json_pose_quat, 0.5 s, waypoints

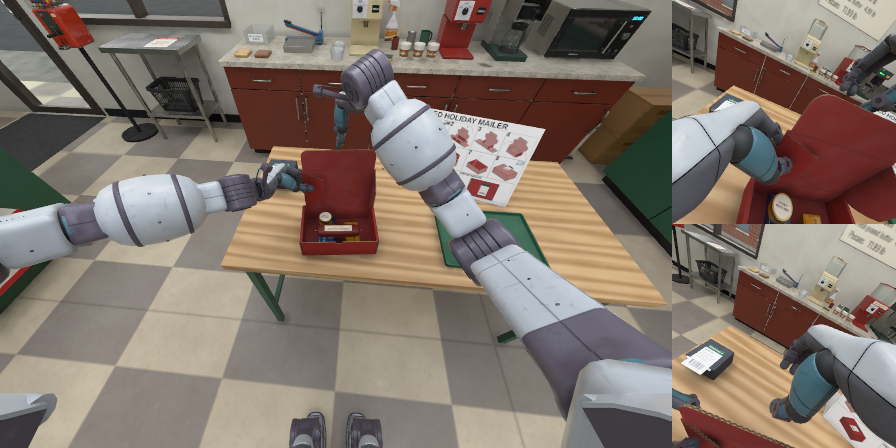R 801 -10 313, 9 14 -99, 100 -1 9, 56, tips 21 19 153, 30 96 155, 6 96 154. L 715 93 179, 17 -80 -58, -96 -26 7, 1, tips 21 -49 151, 31 -67 153, 6 -73 154. Base. Head 0 52. Camera 135 1 715, 62 0 -79, 0 -100 0
{"right": {"position": [0.801, -0.010, 0.313], "rotation": [0.019, -0.704, -0.705, -0.082], "gripper": 0.056, "thumb": [0.021, 0.019, 0.153], "index": [0.030, 0.096, 0.155], "middle": [0.006, 0.096, 0.154]}, "left": {"position": [0.715, 0.093, 0.179], "rotation": [0.304, 0.716, -0.526, 0.345], "gripper": 0.001, "thumb": [0.021, -0.049, 0.151], "index": [0.031, -0.067, 0.153], "middle": [0.006, -0.073, 0.154]}, "base": [0.000, 0.000, 0.000], "head": [0.001, 0.908]}

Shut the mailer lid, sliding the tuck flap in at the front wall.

{"right": {"position": [0.786, 0.070, 0.313], "rotation": [-0.030, -0.706, -0.707, -0.033], "gripper": 0.057}, "left": {"position": [0.717, 0.093, 0.169], "rotation": [0.391, 0.766, -0.465, 0.211], "gripper": 0.000, "thumb": [0.024, -0.077, 0.139], "index": [0.029, -0.048, 0.144], "middle": [0.007, -0.059, 0.147]}, "base": [0.000, 0.000, -0.001], "head": [0.005, 0.906]}
